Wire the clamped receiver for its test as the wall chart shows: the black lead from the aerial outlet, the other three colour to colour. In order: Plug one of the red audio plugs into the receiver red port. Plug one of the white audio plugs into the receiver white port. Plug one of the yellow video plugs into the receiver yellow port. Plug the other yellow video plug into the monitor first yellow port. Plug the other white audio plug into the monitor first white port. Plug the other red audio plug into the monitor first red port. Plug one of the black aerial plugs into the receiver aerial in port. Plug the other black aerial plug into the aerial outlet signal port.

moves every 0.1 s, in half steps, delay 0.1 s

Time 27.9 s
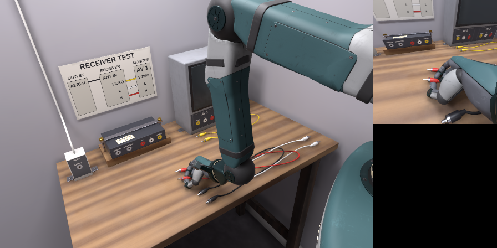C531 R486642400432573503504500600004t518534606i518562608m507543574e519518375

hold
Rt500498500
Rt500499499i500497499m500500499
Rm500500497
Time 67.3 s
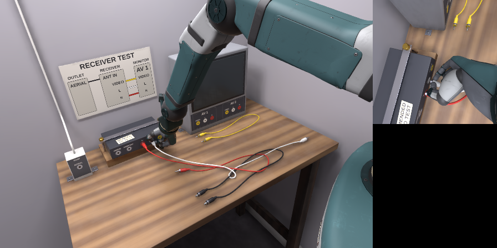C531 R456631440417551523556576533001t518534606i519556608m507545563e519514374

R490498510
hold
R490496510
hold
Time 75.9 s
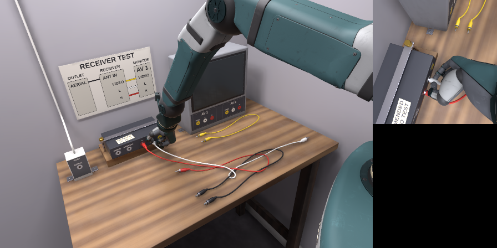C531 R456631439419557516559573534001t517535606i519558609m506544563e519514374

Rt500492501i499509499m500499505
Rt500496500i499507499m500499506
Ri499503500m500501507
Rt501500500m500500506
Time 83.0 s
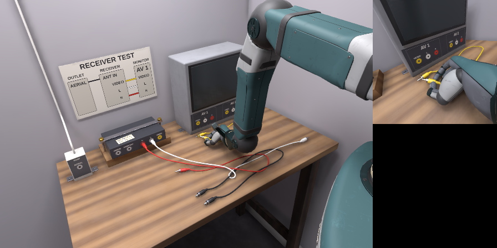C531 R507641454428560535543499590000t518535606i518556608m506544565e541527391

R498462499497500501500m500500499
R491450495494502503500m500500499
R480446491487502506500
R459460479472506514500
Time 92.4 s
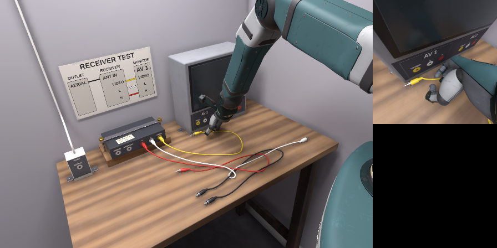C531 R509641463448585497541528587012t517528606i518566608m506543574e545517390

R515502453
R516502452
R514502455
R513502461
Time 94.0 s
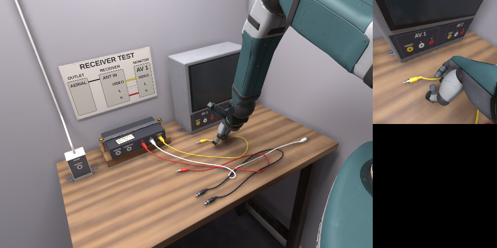C531 R515640448448585497541528587011t517528606i517566608m506543574e546509387

R490464506505500503500i500500499
R481458510513498505500
R464474511529494510500
R449496513544492516500
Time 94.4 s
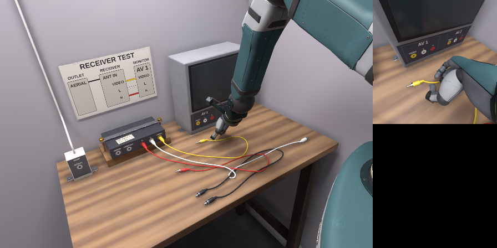C531 R513634449446584501540525588011t517528606i517565608m506543574e545505385

R451518509543492518500
R462530506533494514500
R477538503520496509500
R490538501
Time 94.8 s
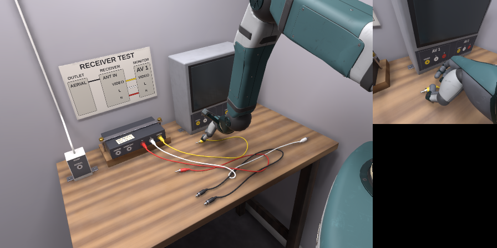C531 R503636452437575520533503594011t517528606i517565608m506543574e540514387

R498528499
R501516498
hold
hold
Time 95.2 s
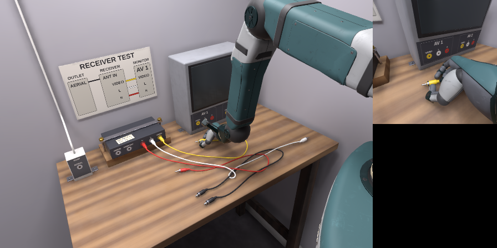C531 R502642452436574522532500595011t517528606i517565608m506543574e539521389

R499502502
hold
R500502500
Rt500503501i500497501
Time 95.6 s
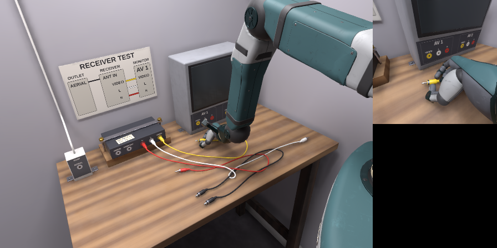C531 R502642453436573522532500595011t517528606i517565607m506543574e539522389

Rt500505500i500496500
Ri500495500
R500502500i501495500
Rt500502500i501495500
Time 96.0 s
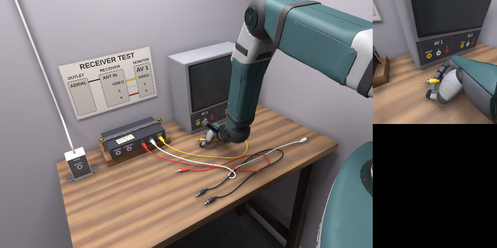C531 R502642453436573522532500595006t518532606i518562608m506543574e539522389

Rt500498500i500499500
Rt500502499i500496498m500500498
Rt500503498m500500497
Rm500500497
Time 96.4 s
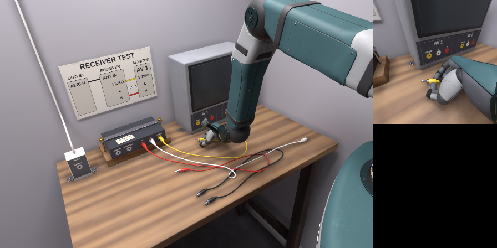C531 R502642453436573522532500595004t518532606i518559608m507543574e539522389

Rt500502499m500500497
Rt500501500i500498500m500500497
Rm500500497
hold
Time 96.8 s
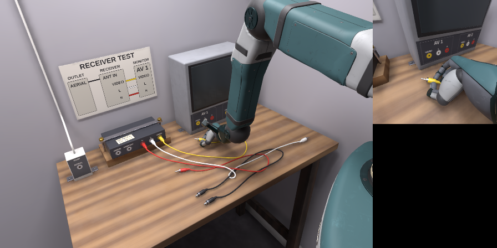C531 R502642453436574522532500595002t518534606i518558607m507543569e539522389

Rt500502499
Rt500504498i501496498
Rt500507496i501493496m500501499
R500498500t501508496i502492496m500501498
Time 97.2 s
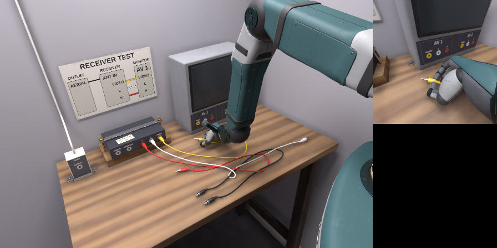C531 R502642453436574522532500595001t518534606i519557607m507543568e539522389

R500492500t501508496m500500497
R500476500m500500497
R500460500t500509496
R502452501495504504500i500493497m500501498
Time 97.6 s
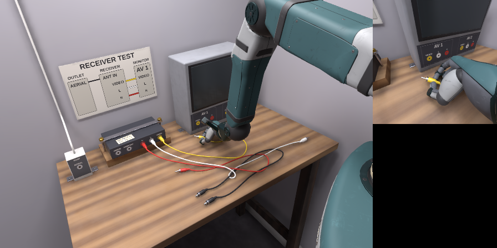C531 R502639453436573522532500595001t518535606i520556607m507544564e539519388

R503448502486512508500
R508460502472522516500
R510478503459534523500i502492496
R511492504450544527500t501508496
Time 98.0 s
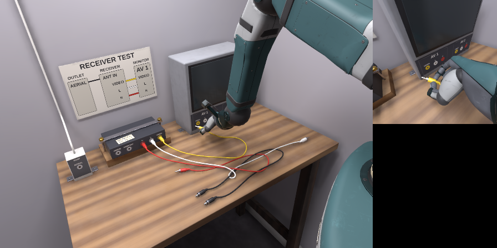C531 R503629453432570520543517589001t518535606i519556607m507545563e541509385

R513498505448550526500t501510495i502491495
R512500507453550522500t501512494i501489494
R510504510458548517500t501514492i501487493
R503508515469536510500t502516491i502486492
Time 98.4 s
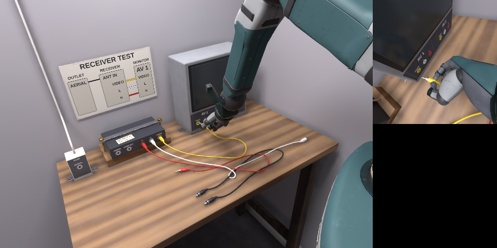C531 R505629454426564522563554556000t518535606i519556607m507545563e542505384

R494514522481520505500t502518489i503485490
R493514521492508502500
R493512517497502501500t502516491i503486491
Rt501511494i502490494m500500499
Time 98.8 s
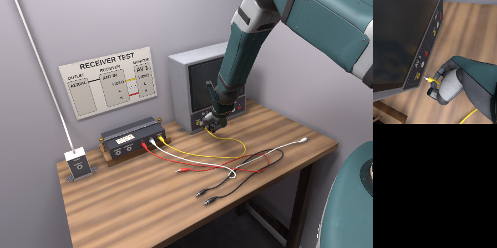C531 R504632458427564524568562539000t518536606i519556608m507545563e542508385

Rt501508496i502493496
hold
hold
R499500502
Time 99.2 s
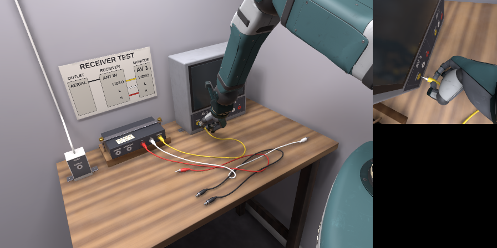C531 R503632459427564524568562539000t518535606i520556608m507545562e541509386

R499500502497498498500
R497500505484494491500
R496500507480492486500
R495500509486492492500m500500501
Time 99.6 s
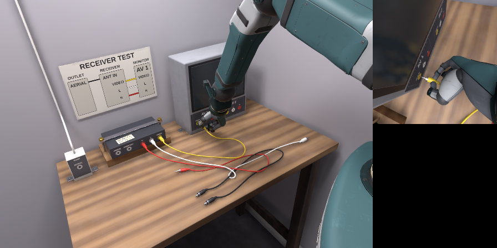C531 R503632459429568517569562537000t518535606i520556608m507545562e541510386

R496498507493496496500
R496498507
R495500509
R495500509t501510494i500491494
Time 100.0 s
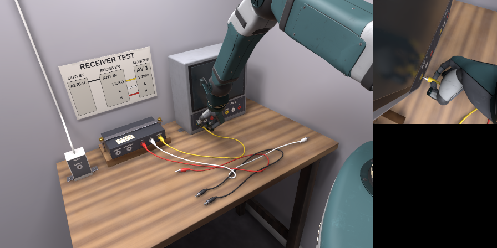C531 R502632461431571512570562536000t518535606i520556608m507545563e541512386

R494498506t501512493i501489493
Rt502514492i502487493
R498500503t503516491i503486492
Rt503517490i503484490
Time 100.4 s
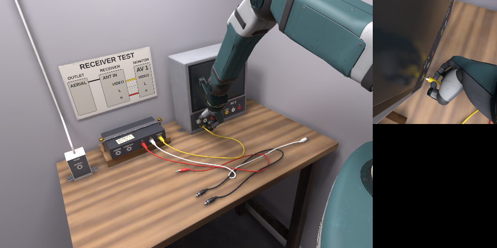C531 R502632461431571512570562535000t518536606i519556607m507545563e541512387

Rt503518489
R499500502502502501500t503515491i503486492
R500500500506506506500t502511493i502490494
R501500498511510509500t502509495i502492496
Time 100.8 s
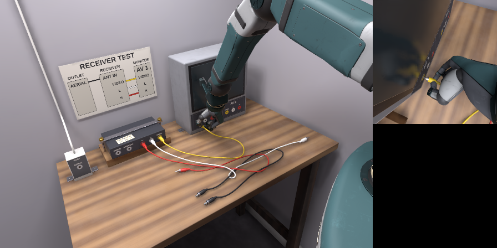C531 R502632461431571514570562535000t518535606i519556607m507545563e541512387

R500500500508510509500t501507497i501494497
R500500500506508506500t501504498i501496498
R498500503t501502499i500498499
Rm500500501
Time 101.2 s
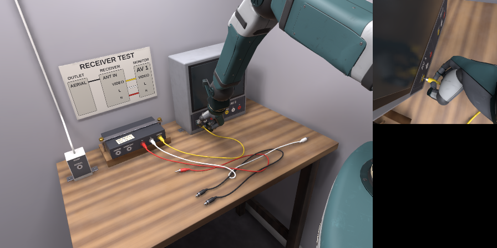C531 R502632461428566522569564535001t518535606i519556608m507545563e541511386

Rt500502499i500498499m500499503
hold
hold
R496498507500500500500t501504498i501496498m500500502
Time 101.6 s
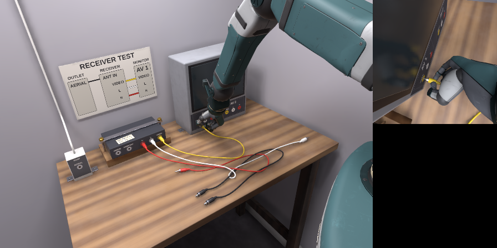C531 R502632462428566522569564535001t518535606i518557608m507544565e541511386

R491498511t502510495i502491495
R490498513t502516491i503485491m500501500
R492498514t503518490i504483489m500501498
R494500510i504482488m500500497
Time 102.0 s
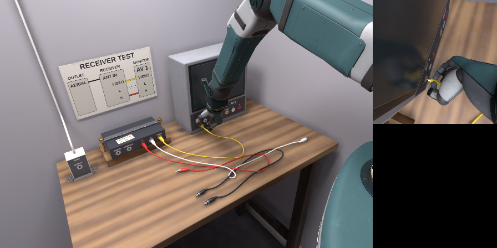C531 R500632463428566522569564535000t517536605i519557608m507545566e541512386

R494498510t504518490m500500498
R491498511m500500498
R491498511
R493498512502500501500
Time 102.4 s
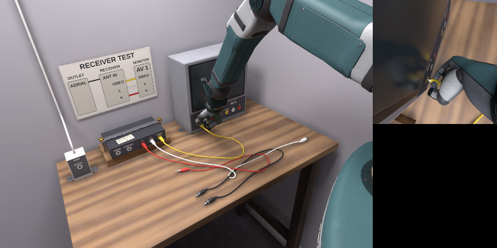C531 R500632464428566522569564535000t517536605i518557608m507545563e540513387

R495498513
R495500513
R492500514
hold
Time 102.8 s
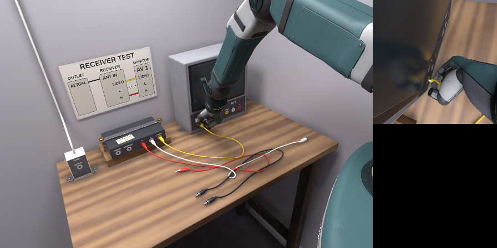C531 R500632465428565523569564535000t516536606i518557608m507545563e540513387

R493500508
R492500509
hold
R494498510
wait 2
R496500507
R498500503
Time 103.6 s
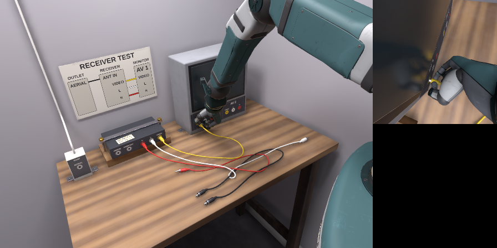C531 R499632465428565522569564535000t516536606i518557608m507545563e540514387

R500500500
R502500497
R502500497
Rt504514492i503485490
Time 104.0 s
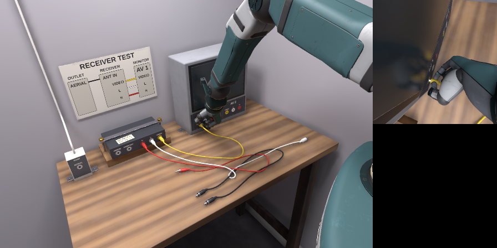C531 R500632465428565523569564535000t517536606i518557608m507545563e540513387

Rt503510495i502489493m500501498
Rt503508496i502491494m500501499
hold
hold
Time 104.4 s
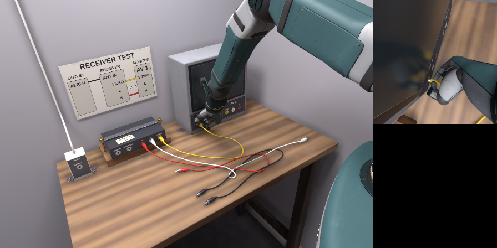C531 R500632465428565523569564535001t518535606i519556608m507546562e540513387

Rt501504498i501495497
Rt499500500i499500500
Rt500498500i500502500
Rt500496500i500504500
Rt500492501i499509499m500499503
Rm500499506
Rt499497500i499505500
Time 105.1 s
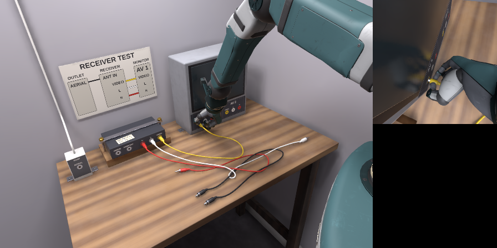C531 R500632465428565523569564535008t518531606i518561608m507545562e540513387

Ri500501500m500500506
R504498498m500500506
R507494495500502500500
R518484489m500499504
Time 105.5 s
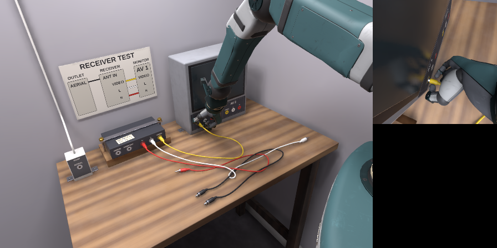C531 R500632464428565523569564535012t517528606i518566608m507544570e540513387

R528472479500504500500
R544462472501500498500
R560458467504492493500
R580468472509478484500
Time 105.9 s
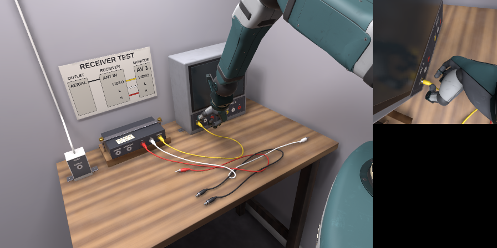C531 R506626460428566524569563534012t517528606i518566608m507543574e544505384

R600486481515460474500
R616502490518446464500
R624510497519438458500
R626514498519436454500
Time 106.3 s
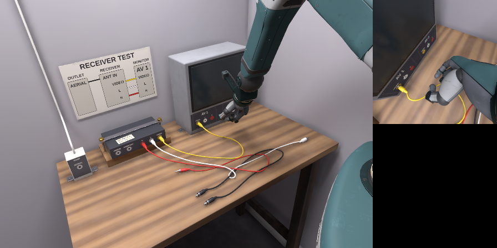C531 R527623455436576513566546559012t517528606i518566608m507543574e554497383

R626516498519434451500
R627516496516434447500
R625516495513436445500
R622516496511438444500
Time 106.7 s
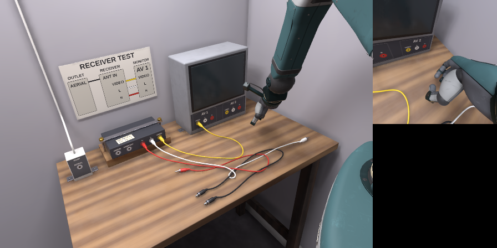C531 R555627454465594499541516590012t517528606i518566608m507543574e567496385

R619516494509440443500
R600514495507450451500
R572512495504464465500
R543508497501480478500
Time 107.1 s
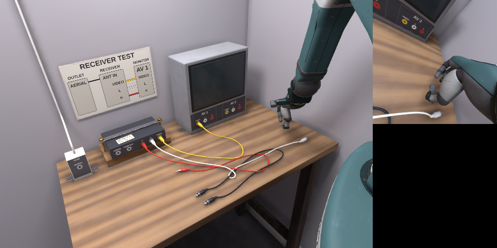C531 R580630453504600500503500600012t517528606i518566608m507543574e578498386

R519502499500492491500
hold
hold
hold
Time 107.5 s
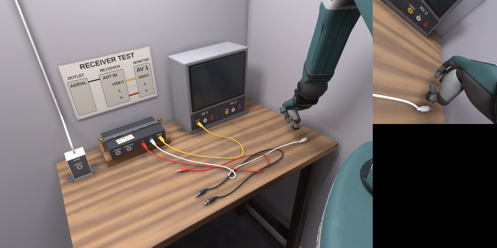C531 R586631453514599501493500600012t517528606i518566608m507543574e580499386

R510502490501498498500
R519504479501496494500
R530508464500496491500
R539514456501494489500
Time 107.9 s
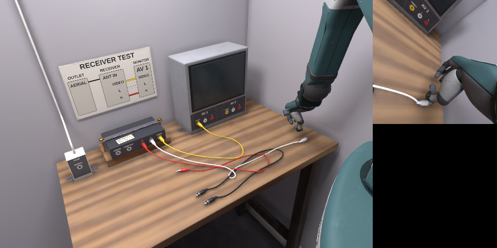C531 R588631450517599502492500600012t517528606i518566608m507543574e581498385

R537522459501494489500
R529532468500496491500
R517538482
R508536493
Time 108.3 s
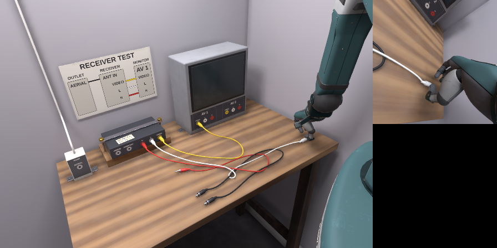C531 R595637442524597503488500599012t517528606i518566608m507543574e585500386

R503526499
R501516498
hold
R500502500
